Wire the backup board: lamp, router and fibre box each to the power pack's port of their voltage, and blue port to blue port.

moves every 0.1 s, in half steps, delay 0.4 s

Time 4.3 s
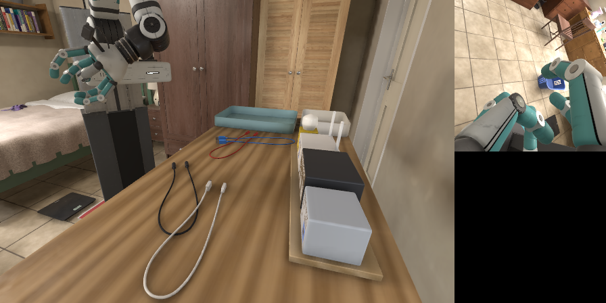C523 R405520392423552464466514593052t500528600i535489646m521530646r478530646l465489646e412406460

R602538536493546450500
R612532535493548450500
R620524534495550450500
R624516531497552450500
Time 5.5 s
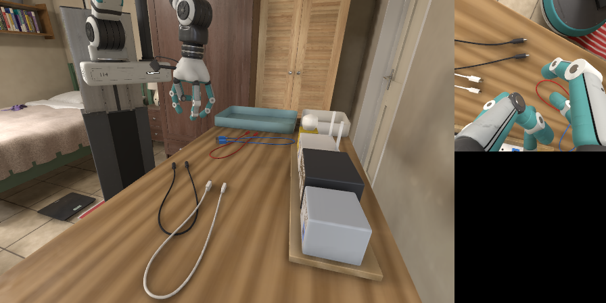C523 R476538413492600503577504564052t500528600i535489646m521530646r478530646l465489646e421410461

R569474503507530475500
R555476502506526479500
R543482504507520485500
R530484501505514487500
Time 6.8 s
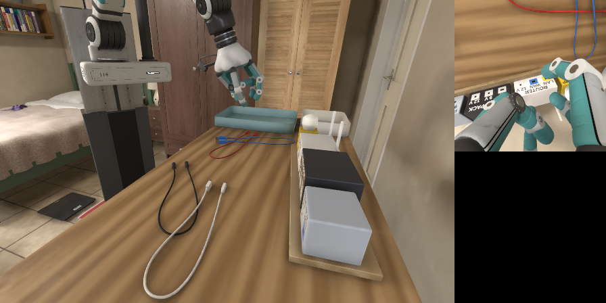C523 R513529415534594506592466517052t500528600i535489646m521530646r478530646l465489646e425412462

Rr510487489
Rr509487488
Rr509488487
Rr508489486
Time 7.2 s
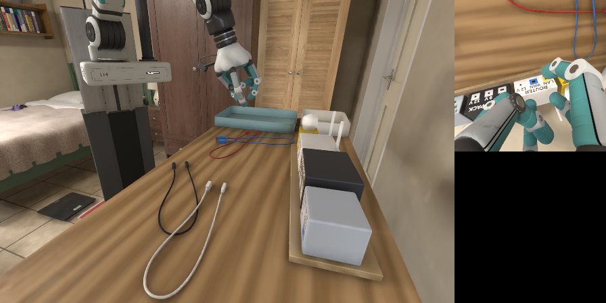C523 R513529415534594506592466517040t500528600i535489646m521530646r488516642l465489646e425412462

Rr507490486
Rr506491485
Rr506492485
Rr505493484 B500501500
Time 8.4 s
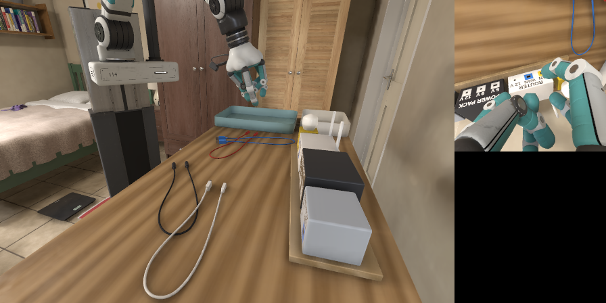C523 R524529417534594506592466517035t500529596i535489646m521530646r507491614l465489646e434412463

hold
hold
hold
hold
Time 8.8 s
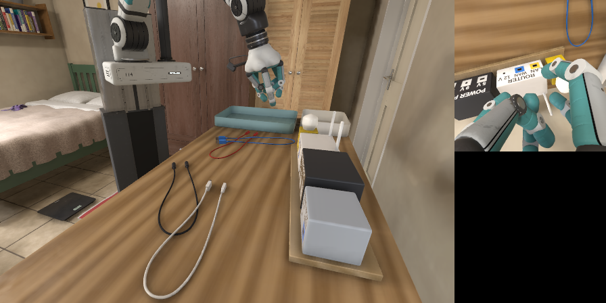C523 R533529419533594506593466517036t500529597i535489646m521530646r507491613l465489646e445411466

hold
hold
Rm494492500r505493491
Rm495493502r504493484
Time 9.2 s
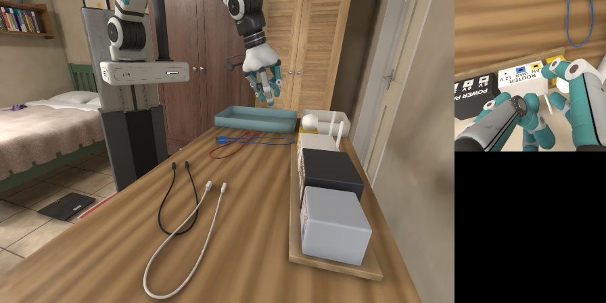C523 R533529418534594506592466517036t500529596i535489646m521530646r507491613l465489646e445412465

Rm489485492r505493484
Rm489485492r505493484
Rm490485491r505493484
Rm490487489
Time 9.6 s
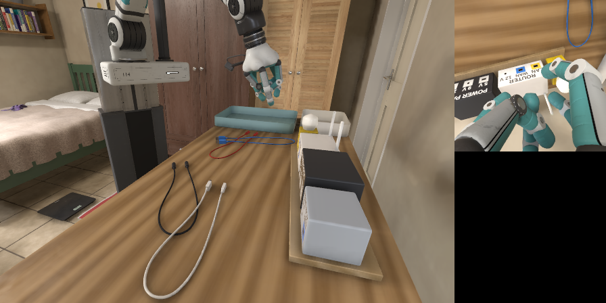C523 R533529418534594506592466517033t500529597i535489646m519527647r507490614l465489646e445412466

Rm491487488
Rm491488488
Rm492489486
Rm492490486
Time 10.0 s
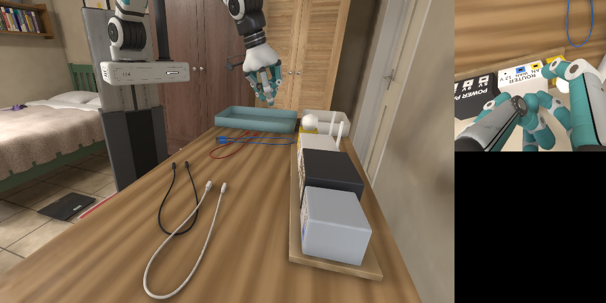C523 R533529418534594506592466517021t500529595i535489646m508512640r507490613l465489646e445412465

Rm492490486
Rm492491486r505494484
Ri490503501m492491486r505494484l510503501
Ri492502502m492491486l508502502
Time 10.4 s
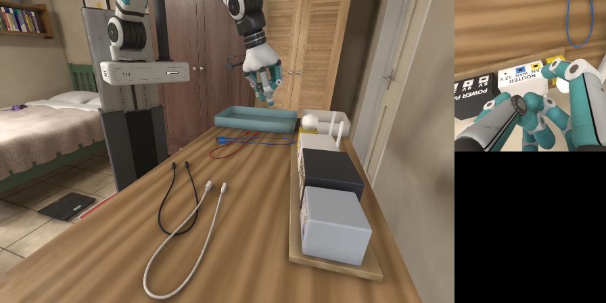C523 R533529418534594506592466517013t500529596i535489646m500499628r507490612l465489646e445412465

Ri492502501l508502501
Ri490503499l510503499
Ri490503498l510503498
Rl508503499
Rm491491486
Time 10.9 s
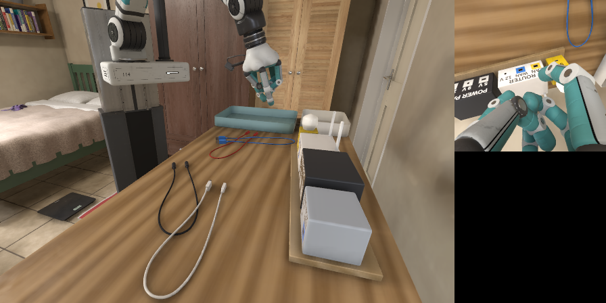C523 R533529418534594506592466517014t500530594i528491648m500497628r507490611l472491648e445412465

Ri498501500
Rm491491485r505494484
hold
hold
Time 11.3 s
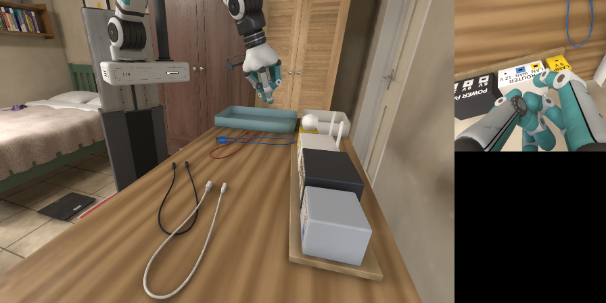C523 R533529418534594506592466517014t500530594i519494647m500497627r507489611l481494647e445412465

hold
R498498502507512505500
R496500502513526511500
R496500502515532512500
R494502505516532514500
R493502507516532514500
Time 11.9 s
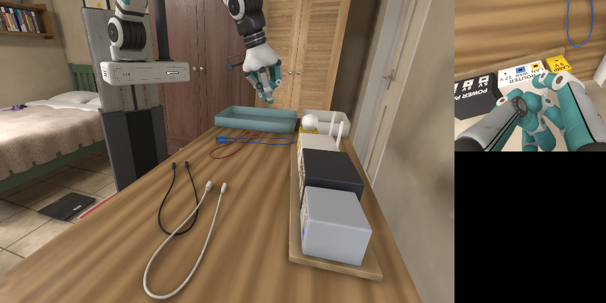C523 R533529418533594506593466516015t500530594i517494647m500496627r507489611l483495647e445412465

R491504507514532515500
R491504507512532515500
R489506509512532515500
R487506511510534515500
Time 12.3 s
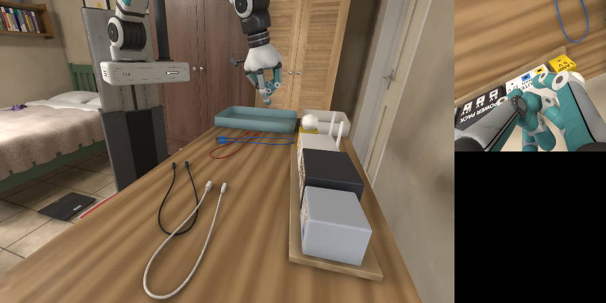C523 R532530419526596510596475490015t500530594i517494647m499496627r507489611l483495647e447414464

R487508511510534515500
R485510514508532517500
R485510514508532517500
R486510516506534517500
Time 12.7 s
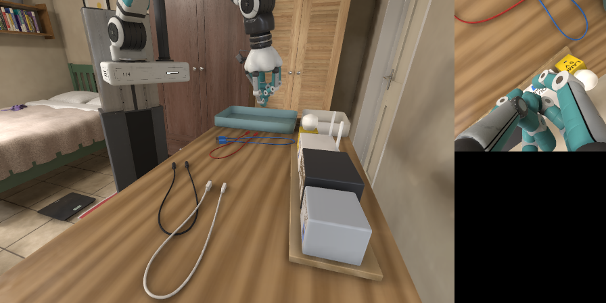C523 R531531421519597514594486468015t500530593i517494647m499496627r507489611l483495647e449416464

R484510516506534517500
R484512518504532518500
R484514518504532518500
R482514518502532518500
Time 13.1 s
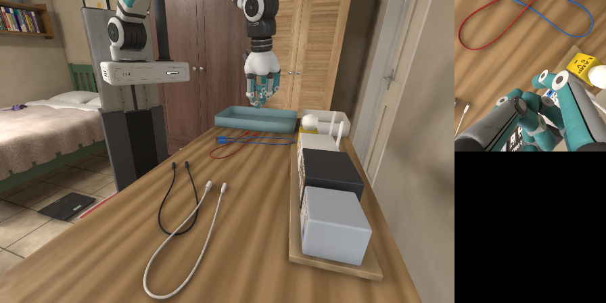C523 R528534424509598516582502443015t500530594i517494647m499496627r507489610l483495647e451417463

R482514518500534516500
R480514520500534518500
R480514520500534518500
R482516518498532518500
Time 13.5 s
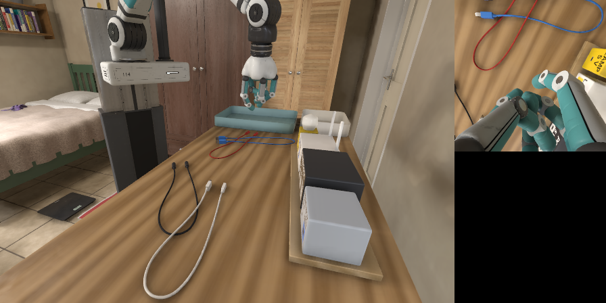C523 R524537428500598518565514425015t500530593i517494647m499496627r507489610l483495647e453419464

R480516520496532519500
R480516522496532519500
R480516520496532517500
R480516520494532517500m491492485r505494484
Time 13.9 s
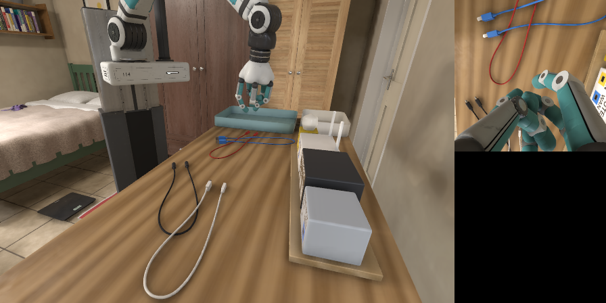C523 R521540431493598519545520413016t500530594i517494647m499496627r507489610l483495647e455420465

R480516520492532519500
R480518520492532519500r505494484
R480518520490532517500
R480516520490532517500
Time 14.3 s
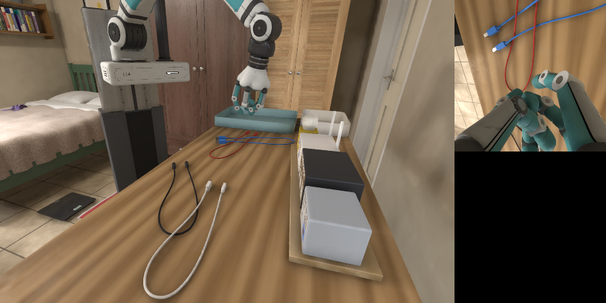C523 R517544435484597519520522404016t500530594i517494647m499495627r507489610l483495647e457422466

R480516520490532517500
R480516520488532517500
R482516520486530518500
R482516520486530518500
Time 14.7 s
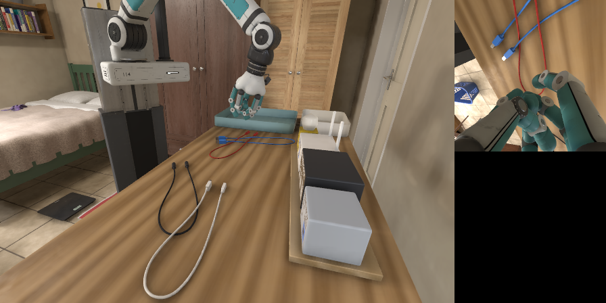C523 R513549440474595517490515402016t500530593i517494647m499495627r507489610l483495647e459423467

R482516518486530516500m491492485
R482516518484530516500
R482516518482530516500
R484516518482528516500
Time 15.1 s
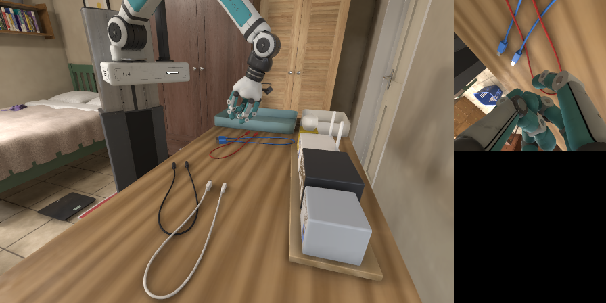C523 R509552444466593515466503406016t500530594i517494647m499495627r507489610l483495647e462425468

R486516516481528514500
R485514514479528514500
R485512514479528514500
R488512515479528514500
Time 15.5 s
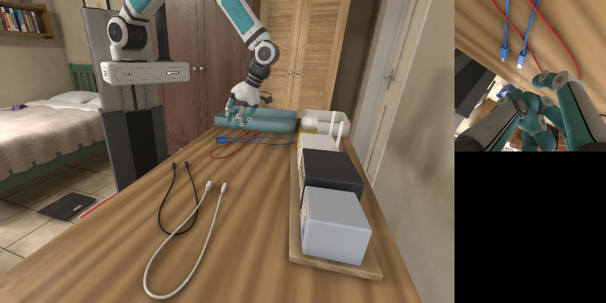C523 R505556448458590512447486416016t500530593i517494647m499495627r507489610l483495647e465428470

R487514513477528514500
R487514511477526512500m491492485
R489512511477526512500
R491510509475526513500
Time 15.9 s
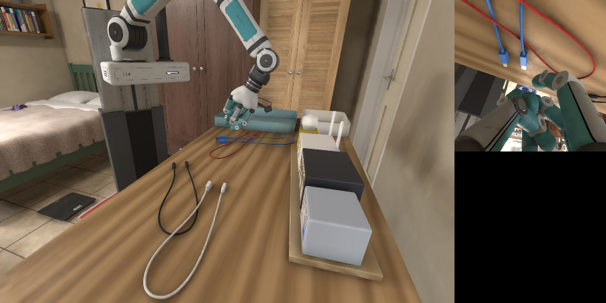C523 R503559451450586509433469432016t500530594i517494647m499495627r507489610l483495647e468431472

R493510509473526511500
R493510509473524511500
R493508507475522511500
R494504503484514506500
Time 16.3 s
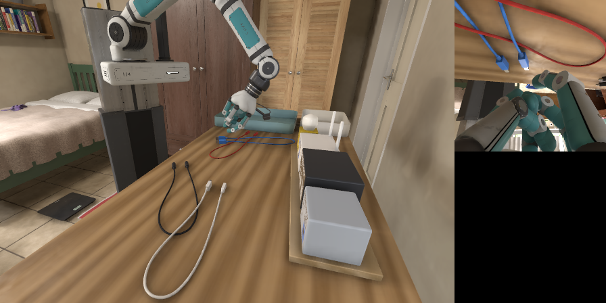C523 R501563453443582505426451454016t500530593i517494647m499495627r507489610l483495647e471435473

hold
hold
Rm491492485
R498498502498502500500
